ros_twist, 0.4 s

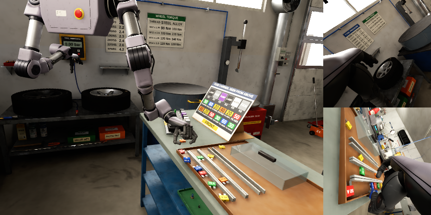R -122 -569 65, -59 -17 -79, -12 -95 30, 22, tips 15 21 109, 23 72 110, 5 43 74, -11 40 66, -27 37 59. L 408 288 310, 47 8 -88, -88 10 -46, 96, tips 15 12 123, 26 -105 124, 5 -106 125, -16 -106 122, -40 -102 103. Base. Camera -1001 -590 508, 94 15 -29, 18 -98 5

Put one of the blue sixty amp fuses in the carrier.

right_twist: {linear: {x: -0.146, y: -0.013, z: -0.033}, angular: {x: 0.00, y: -0.03, z: -0.56}}
right_gripper: {position: 0.022}
right_thumb: {thumb_x: 0.000, thumb_y: 0.000, thumb_z: 0.000}
right_index: {index_x: 0.000, index_y: 0.000, index_z: 0.000}
right_middle: {middle_x: 0.000, middle_y: 0.000, middle_z: 0.000}
right_ring: {ring_x: 0.000, ring_y: 0.000, ring_z: 0.000}
right_little: {little_x: 0.000, little_y: 0.000, little_z: 0.000}
left_twist: {linear: {x: 0.000, y: 0.000, z: 0.000}, angular: {x: 0.00, y: 0.00, z: 0.00}}
left_gripper: {position: 0.096}
left_thumb: {thumb_x: 0.000, thumb_y: 0.000, thumb_z: 0.000}
left_index: {index_x: 0.000, index_y: 0.000, index_z: 0.000}
left_middle: {middle_x: 0.000, middle_y: 0.000, middle_z: 0.000}
left_ring: {ring_x: 0.000, ring_y: 0.000, ring_z: 0.000}
left_little: {little_x: 0.000, little_y: 0.000, little_z: 0.000}
cmd_vel: {linear: {x: 0.000, y: 0.000}, angular: {z: 0.000}}
